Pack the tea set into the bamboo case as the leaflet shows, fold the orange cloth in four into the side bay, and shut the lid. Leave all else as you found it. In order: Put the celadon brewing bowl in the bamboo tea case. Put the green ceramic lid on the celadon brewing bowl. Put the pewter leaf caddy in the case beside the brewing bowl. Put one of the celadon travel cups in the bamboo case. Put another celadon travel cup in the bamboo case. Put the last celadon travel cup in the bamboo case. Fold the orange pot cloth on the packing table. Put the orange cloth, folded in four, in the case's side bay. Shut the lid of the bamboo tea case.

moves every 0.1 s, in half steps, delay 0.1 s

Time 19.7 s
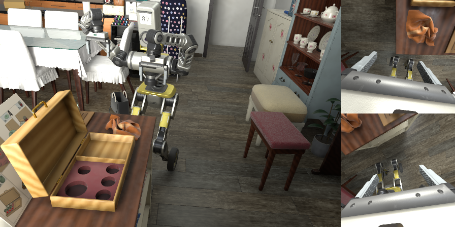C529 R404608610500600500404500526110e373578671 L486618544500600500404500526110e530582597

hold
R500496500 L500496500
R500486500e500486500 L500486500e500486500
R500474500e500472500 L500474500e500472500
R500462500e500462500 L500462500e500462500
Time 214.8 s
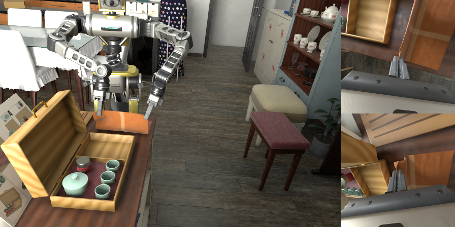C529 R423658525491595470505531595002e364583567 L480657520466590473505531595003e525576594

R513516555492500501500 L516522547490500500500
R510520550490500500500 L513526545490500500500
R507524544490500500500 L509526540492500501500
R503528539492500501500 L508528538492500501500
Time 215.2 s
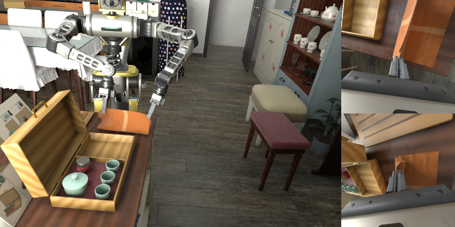C529 R425662536491592463505537593002e364584567 L482662529466588466505538593003e532576601

R502532537491500503500 L506532536490500500500
R502534537489500502500 L504534535490500500500e516516523
R502534535490500500500 L504534535492498501500e516522525
R501530531 L503530531492498501500
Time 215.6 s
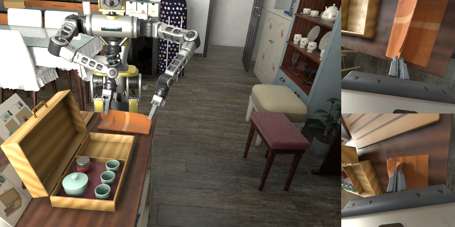C529 R426669544490590457504544590002e366588568 L482669537465585460505544590003e535579606

R500526524494500501500 L502526525494500499500
R499526520 L503524521496500499500
R501524518496500501500 L505522517496500499500
R501522518 L503524517
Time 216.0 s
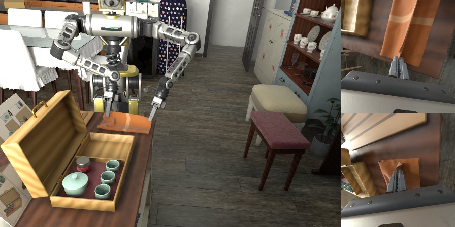C529 R426674548490588454504547588002e368592569 L483674542465583457505547588003e537583609

R499522516498500500500 L503524517498500500500
R498514510 L504516511
R499506504
hold
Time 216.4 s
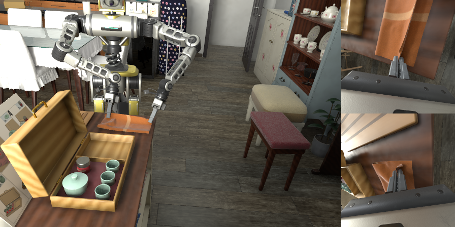C529 R426677551490587453504548588002e369594569 L483677544465583456505548587003e537585610

R500502500
hold
R499500504 L502500500
R499500506500500500514 L502500500500498500513
hold
R500500502
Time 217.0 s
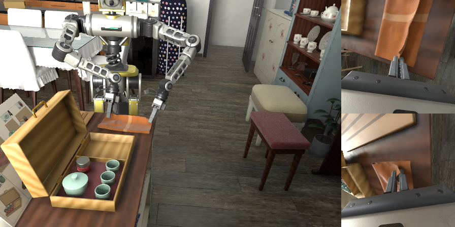C529 R426677552490587453504548588016e369594569 L483677544465583456505548587016e537585611

L500500500
R502498502 L500498502
R502480513 L500482512
R502458527502500500500e499472492 L502462525502500500500
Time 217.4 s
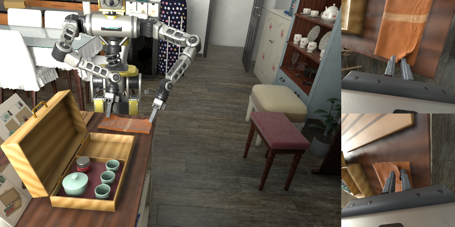C529 R426676553490587453504548588016e368594569 L483676545465583456504548588016e538585612

R502442533506500501500 L503448531504500499500e521466530
R501436529510500500500 L501444531506500499500
R491430519516500499500 L497438520513504498500
R476426510522500500500 L492432509519510495515
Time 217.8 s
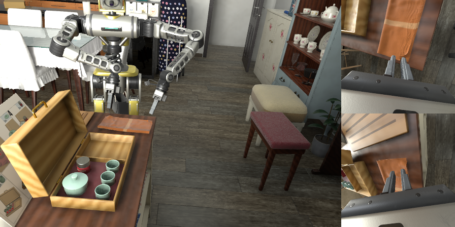C529 R426664558490590458504543590016e367588568 L483666551466585459505545589016e542580617

R436438505522498500500 L472444497516532487500
R396456504517496497500 L453464490512554480519
R371470504513494496500 L446482485504564476500
R367474506513494496500 L446492483500568476511
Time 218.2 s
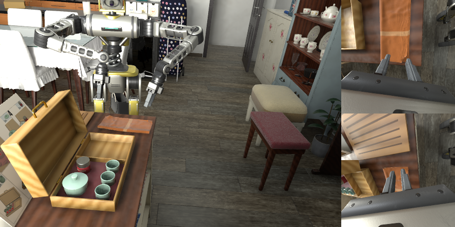C529 R406651560493595471502529596016e341577570 L475655549468593480540533585043e537572608

R369474506513494498500 L450498485498568475500e447484430
R367472506513494498500 L452496484498568477512e444484436
R365474505511494498500e373476600 L454496484498568477500e439486439
R367474506511494498500e385482614 L454498484500568476512e437494443
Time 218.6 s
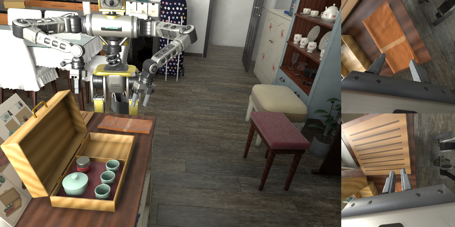C529 R377646561497598479498521598016e312571587 L465654546478597493582522553066e525570594

R367472506513494498500e404488622 L452494482498568475500e431496443
R367474506513494498500 L452496482498568475512e426494449
R377476505511494498500 L452496482498566477500
R396478504509496497500 L454496482499562480500
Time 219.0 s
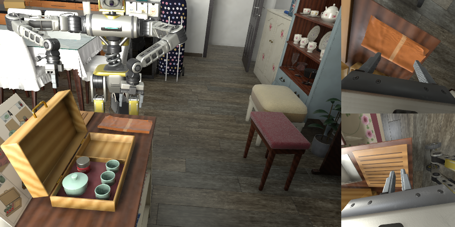C529 R353640562500599486495514599016e297570607 L456653543492600499599508512090e513569585

R437486501506496499500 L470498487498540487500
R476496500 L489500494499514496500
L502500498
L502500500500500500500
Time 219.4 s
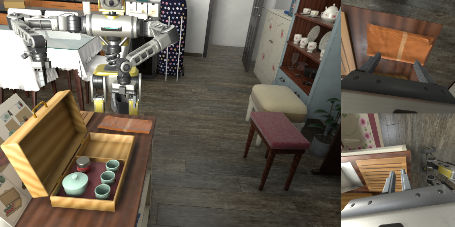C529 R342638563501599490493510599016e292572620 L451653541500600500599500488090e503568580

hold
L500500500
R500500502 L502500500 B500500498
R498500502500502500500 B500500497
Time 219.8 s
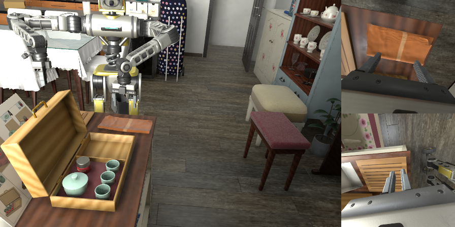C529 R342638563501600490493510599016e292572620 L451653541500600500599500488090e503568580

R495500503 L502500502 B500500496
L506500503500498500500 B501500496
R498500502 L508500501 B501500494
R498500502 L508500501500498500500 B501500493
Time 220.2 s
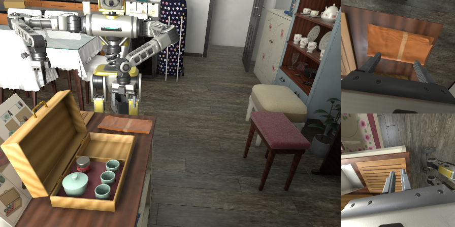C529 R340638564501599490495510599016e291572622 L450653540500600499599500487090e503568579

R497500504500502500500 L508500503500498500500 B500500492
R497500504 L511500506500496500500 B501500492
R498500502 L513500506 B501500490
R498500502 L513500506500496500500 B501500489
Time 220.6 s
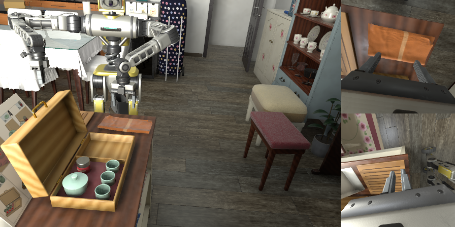C529 R337638566500599490498510599016e290572625 L449653540500600500599500487090e503568578

R496500503 L515500506500496500500 B501500488
R496500503500502500500 L517500508500496500500 B501500487
R498500502 L519500508500496500500 B501500486
R498500502 L521500508500494500500 B501500486
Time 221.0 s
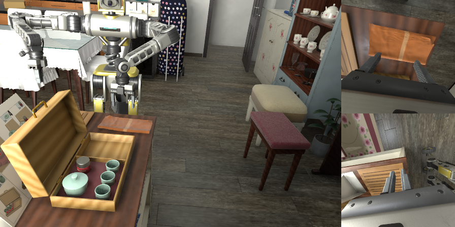C529 R333638570500599490503510599016e289572630 L448653540500600499599500486090e503567576

R498500504 L521500508500494500500 B502500485
L523500510500494500500 B502500484
R498500502 L523500510500494500500 B502500483
R498500504500502500500 L526500509500494500500 B501500482
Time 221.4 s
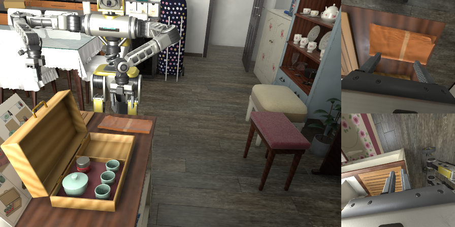C529 R328638574499600490508510599016e288573638 L448653540500600499599500486090e504567572

R498500504 L528500511500494500500 B501500481
R498500502 L530500511500494500500 B502500480
R498500502 L530500512500492500500 B502500480
L532500512500492500500 B502500479
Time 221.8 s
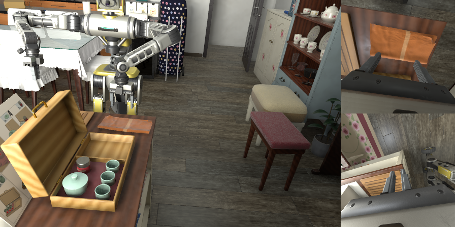C529 R324638579499599490514510599016e287573644 L447653540500600499599500485090e505566570

R498500502 L532500513500492500500e524494514 B502500479
R498500502 L534500513502492500500e527492515 B502500478
R498502502500502500500 L535500512502492500500 B502500478
R498500502 L535500514500492500500 B502500477
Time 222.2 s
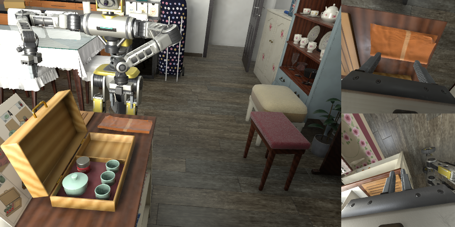C529 R318638584498599490520510597016e286573652 L447653539500600500599500485090e505565567

L535500515500490500500 B502500476
R498500502 L538500514500490498500 B502500476
L538500514500490498500 B503500476
L538500515500490500500 B503500476
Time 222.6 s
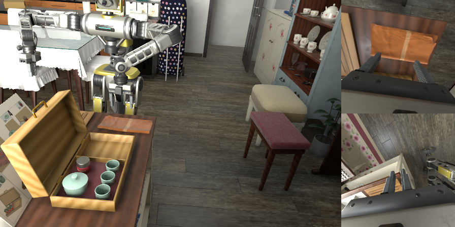C529 R313638591497599490528510595016e286573661 L447653540500600499599500485090e506565564

R500500500 L541500514500490500500 B502500475
L541500515500492500500 B502500475
L540500517500492500500 B502500475
L540500516500490500500 B502500475
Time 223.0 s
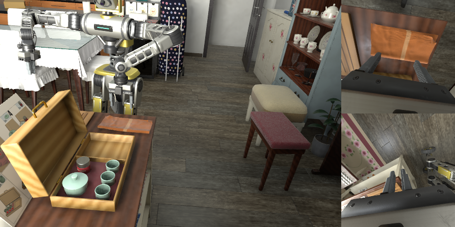C529 R308638599497599490536510593016e287573672 L446653539500600499599500484090e507565561

R498500500 L541500515500490500500 B503500475
L541500514500490500500 B503500474
L541502514502490499500 B502500474
L540500515502490499500 B502499475
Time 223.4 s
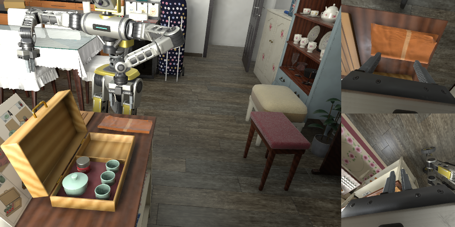C529 R304638606496599491542510590016e289573679 L446653539500600499599500484090e508566559

L541500516500490500500 B502499475
L541500516500490500500 B503500475
R502500499 L543500514499490498500 B502500475
L542500516500490500500 B502500475
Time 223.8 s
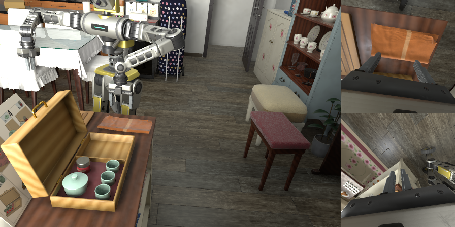C529 R301638614495599491549510587016e291573688 L446653539500600500599500484090e509568558

L541500516500490500500 B502500476
R500500500 L539500514500490500500 B503500476
R501500497 L539500513500490500500 B502500476
L540500514500490500500 B502500476
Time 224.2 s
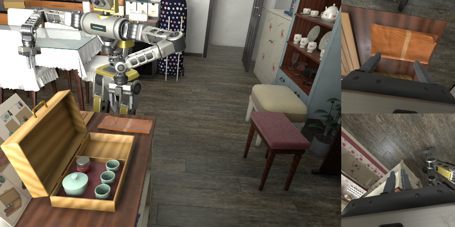C529 R298638621495599491555510583016e293573696 L446653539500600499599500484090e511571558

L539500516500490500500 B502500477
R501500497 L539500514499490498500 B502500478
L536500512502490499500 B502500479
L537500514502492499500e531524547 B502500479
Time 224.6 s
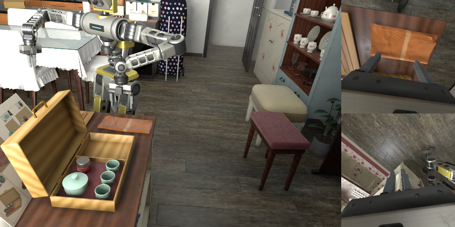C529 R296638628494599492560510579016e296573703 L447653539500600499599500485090e512575560

R500500500 L536502514500492500500 B502500479
R499500498 L532500514500492500500 B502500480
R501500497 L533500512500492500500 B502500481
R501500497500498500500 L532500513500492500500 B502500482
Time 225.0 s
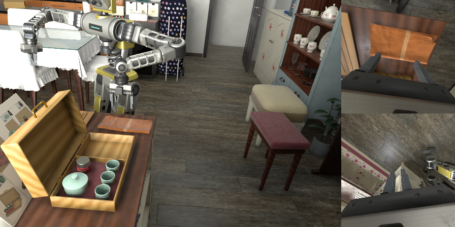C529 R294638635494599492566510575016e300573711 L447653539500600500599500485090e513581564

R501500497 L532500512500492500500 B502500482
R501500497 L530500511500492500500e519518543 B501500483
R500500497 L529502509499492498500e518518539 B501500484
R500500497 L527500510500494500500e515514538 B501500485
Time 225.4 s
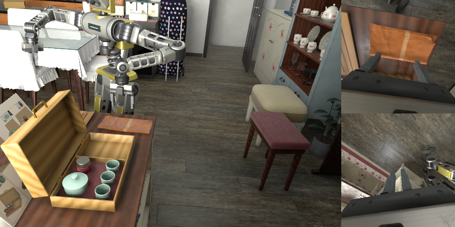C529 R294638641493599492569510572016e302573716 L448653540500600499599500486090e513585568

R499500496 L527500510500494500500e512512536 B502500485
R499500496500498500500 L524500509500494500500e514508535 B502500486
R500500497 L523500510500494500500e510510533 B501500488
R500500497 L522500508500494500500 B501500489
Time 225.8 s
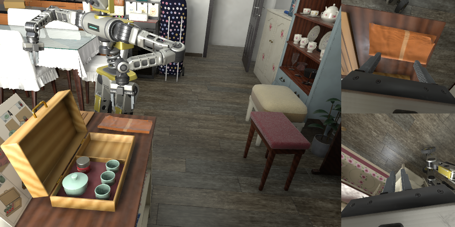C529 R293638644493599493571510569016e304573719 L448653540500600500599500486090e513587571

R502500496 L521500507500494500500 B501500489
R499500496 L519500508 B501500490
R499500496 L516500507500496500500 B501500492
R500500497500498500500 L516500507500496500500 B500500493
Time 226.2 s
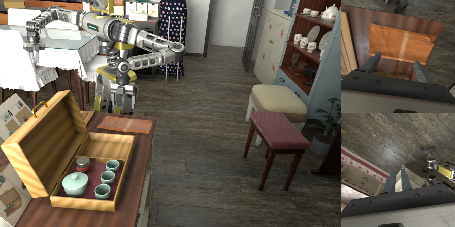C529 R293638646493599493573510567016e305572721 L449653540500600500599500486090e512587573

R499500496 L514500504500496500500 B500500493
R500500497 L511500504 B500500494
R502500496 L511500504500498500500 B501500496
R500500494500498500500 L508500503500498500500 B501500497
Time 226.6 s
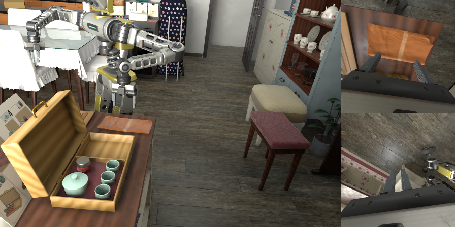C529 R293638648493599493574510567016e306572722 L450653540500600499599500487090e512588575

L507500502500498500500
R499500496 L507500502
L505500503500498500500e498506507
R500500497 Le498508504
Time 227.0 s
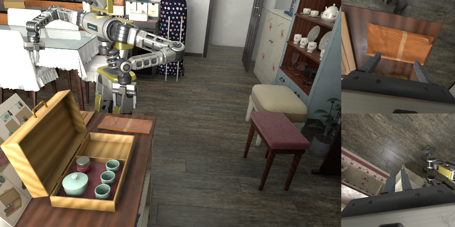C529 R292638647493599493573510567016e306572722 L451653541500600499599500488090e513588577

hold
hold
R500500500
E510499
E534496
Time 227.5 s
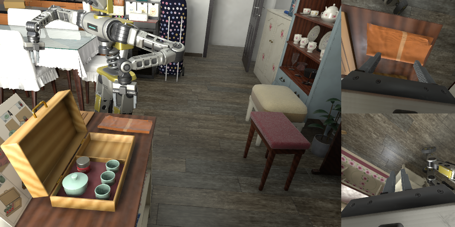C529 R292638647493599493573510567016e306572722 L451653541500600499599500488090e512588578

E568493
E600491
E619489
E621489
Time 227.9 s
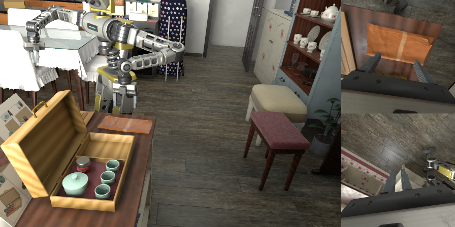C529 R292638647493599493573510567016e306572722 L451653541500600499599500488090e512588578

E604490
E572493
hold
hold
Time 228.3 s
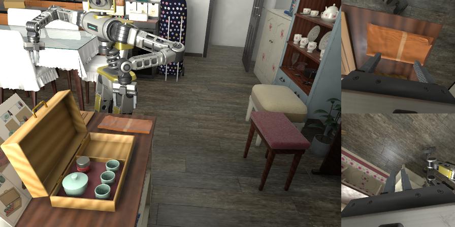C529 R293638647493599493573510567016e306572722 L451653541499600499599500488090e512588578

hold
hold
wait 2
L500506500
L500534500
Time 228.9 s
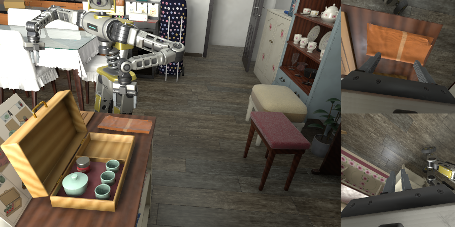C529 R292638647493599493573510567016e306572722 L451653541500600499599500488090e512588578

L502564498
L502582496500498500500e489470452
L502586496e478452425
L502578498e472458423
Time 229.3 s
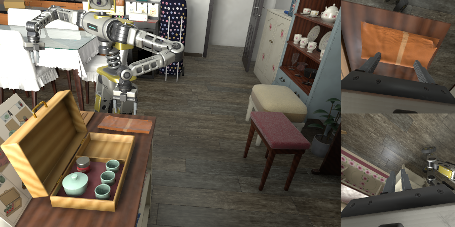C529 R293638647493599493573510567016e306572722 L451667540500600500599500489090e510583568

L502562498500500500500e466474431
L500544500e469486447
L498530500e477492463
L500516500
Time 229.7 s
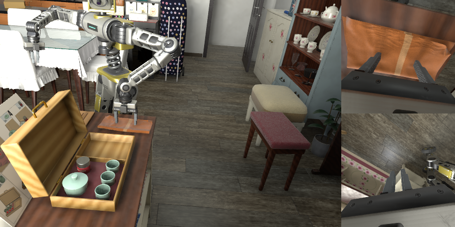C529 R292638647493599493573510567016e306572722 L451679540500600500599500489090e504578556

hold
hold
hold
L500504500502498500493
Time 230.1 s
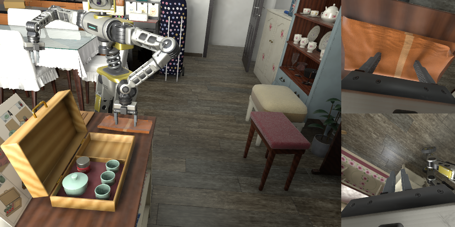C529 R292638647493599493573510567016e306572722 L451680540500600500599500489090e504578556

hold
L502504500500500500500
hold
L502504500500500500493
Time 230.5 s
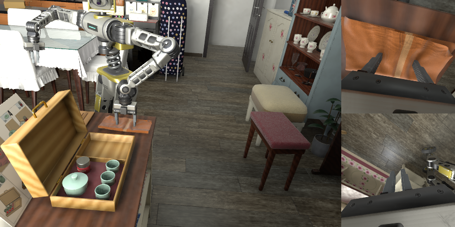C529 R292638647493599493573510567016e306572722 L451680540500600500599500490083e504578555

hold
hold
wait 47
L502504498500500500492
hold
